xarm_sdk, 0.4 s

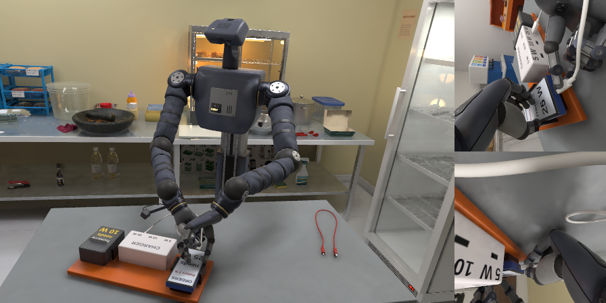R 664 126 39, 69 72 -4, -33 26 -91, 0, tips 7 36 124, 17 50 125, 6 45 63, -10 43 56, -22 41 51. L 743 158 70, 55 20 -81, -35 94 -1, 28, tips 15 -25 124, 21 -68 125, 4 -68 125, -12 -69 122, -28 -71 109. Base. Camera 1413 431 666, -89 -27 -35, -31 95 6
right.set_servo_cartesian([663.5, 126.1, 39.4, -92.5, 24.9, -44.6])
right.set_gripper_position(0)
right.move_thumb(6.6, 35.8, 124.1)
right.move_index(16.9, 50.2, 125.3)
right.move_middle(6.1, 44.5, 63.2)
right.move_ring(-10.3, 42.8, 56.3)
right.move_little(-22.0, 41.2, 51.3)
left.set_servo_cartesian([743.0, 158.3, 70.1, -179.1, 35.7, -159.0])
left.set_gripper_position(247)
left.move_thumb(14.9, -25.4, 124.2)
left.move_index(20.9, -68.4, 125.3)
left.move_middle(4.1, -68.2, 125.5)
left.move_ring(-12.5, -68.7, 121.7)
left.move_little(-27.6, -70.7, 109.4)
base.move(0.0, 0.0, 0.0)

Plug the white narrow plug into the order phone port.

right.set_servo_cartesian([674.7, 129.1, 42.3, -95.8, 27.7, -46.6])
right.move_thumb(17.5, 61.5, 114.7)
right.move_index(21.8, 24.1, 112.2)
right.move_middle(6.1, 44.6, 63.1)
right.move_ring(-10.5, 43.1, 56.8)
right.move_little(-21.2, 41.3, 52.2)
left.set_servo_cartesian([743.8, 157.9, 57.8, -180.2, 35.0, -159.7])
left.set_gripper_position(294)
left.move_thumb(15.2, -25.9, 124.9)
left.move_index(23.2, -78.3, 126.6)
left.move_middle(4.1, -68.6, 125.4)
left.move_ring(-12.4, -69.0, 121.7)
left.move_little(-27.6, -71.1, 109.4)
base.move(0.1, 0.0, 0.0)
